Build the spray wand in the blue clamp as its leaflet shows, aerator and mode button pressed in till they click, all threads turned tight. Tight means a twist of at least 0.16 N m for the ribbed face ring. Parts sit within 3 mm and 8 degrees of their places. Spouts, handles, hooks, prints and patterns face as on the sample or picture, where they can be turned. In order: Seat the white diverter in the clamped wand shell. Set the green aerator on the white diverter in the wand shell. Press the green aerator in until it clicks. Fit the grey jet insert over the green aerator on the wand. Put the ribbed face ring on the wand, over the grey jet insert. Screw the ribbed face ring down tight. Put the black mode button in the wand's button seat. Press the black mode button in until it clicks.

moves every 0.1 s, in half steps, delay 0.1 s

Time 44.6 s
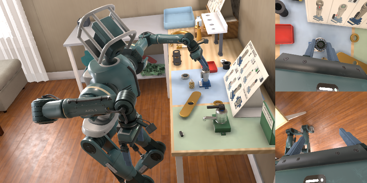C533 R472676421500600500466500406110e400632437 L580720632549586486474499403035e488682677

L498502500
L500504500
L500506500
L500506500
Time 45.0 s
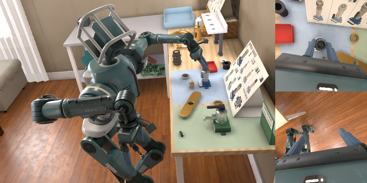C533 R472676421500600500466500406110e400632437 L580720632549586486474499403035e488682677

L500512500
L500516500
L498518500
hold
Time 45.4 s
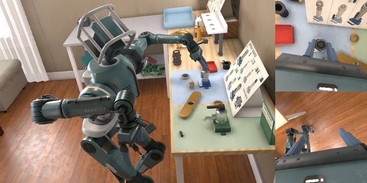C533 R472676420500600500466500406110e400632437 L580720632550585487475500403035e488682677

hold
L500506500
L500496500499500506500
hold
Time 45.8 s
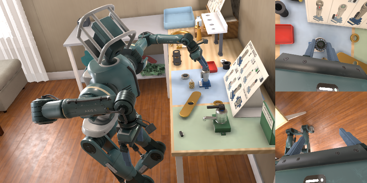C533 R472677421500600500466500406110e400632437 L580720632549586487475500403035e488682677

hold
hold
L500502500
L500504500
L500508500
